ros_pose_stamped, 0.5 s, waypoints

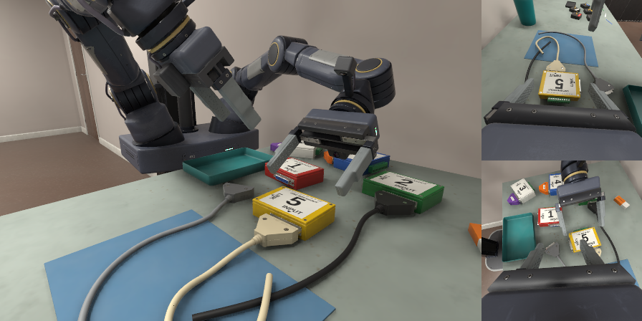R 630 -210 948, 3 64 -77, 100 -5 0, 72. L 702 -135 861, 11 -84 -53, -99 -13 0, 110. Camera 964 -428 1007, -79 54 -31, 57 82 -2
right_pose: {position: {x: 0.6304, y: -0.2096, z: 0.9479}, orientation: {x: -0.681, y: -0.648, z: -0.248, w: 0.236}}
right_gripper: {position: 0.0720}
left_pose: {position: {x: 0.7021, y: -0.1351, z: 0.8612}, orientation: {x: 0.657, y: -0.578, z: 0.364, w: 0.319}}
left_gripper: {position: 0.1100}

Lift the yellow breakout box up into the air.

right_pose: {position: {x: 0.6304, y: -0.2087, z: 0.9478}, orientation: {x: -0.681, y: -0.648, z: -0.247, w: 0.236}}
left_pose: {position: {x: 0.7032, y: -0.1492, z: 0.8401}, orientation: {x: 0.657, y: -0.578, z: 0.363, w: 0.320}}
